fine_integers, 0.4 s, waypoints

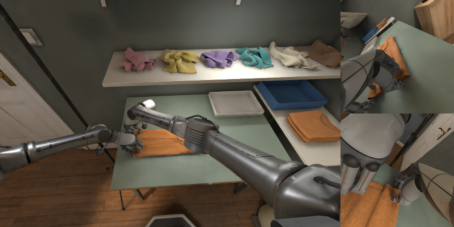R 630 181 823, -1 -6 -100, 12 99 -6, 27, tips 15 29 134, 25 72 135, 6 72 135, -11 73 132. L 512 174 824, 1 -10 -99, -7 99 -11, 27, tips 15 -29 134, 24 -72 135, 7 -72 135, -11 -73 131. Base. Camera 134 -1 1574, 64 -4 -76, -6 -100 0
62985,18129,82327,-1839,-31300,969,2690,1506,2907,13382,2478,7242,13523,647,7192,13514,-1118,7304,13160,51198,17358,82430,-1065,31310,-1652,2664,1502,-2903,13413,2444,-7186,13517,685,-7188,13499,-1113,-7264,13136,0,0,0

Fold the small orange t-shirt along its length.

62938,18181,81549,-1834,-31300,988,2682,1537,2899,13381,2476,7247,13521,673,7139,13514,-1115,7309,13157,51198,17342,81570,-1094,31300,-1707,2661,1549,-2894,13414,2443,-7191,13515,684,-7194,13496,-1111,-7268,13133,10,-19,7
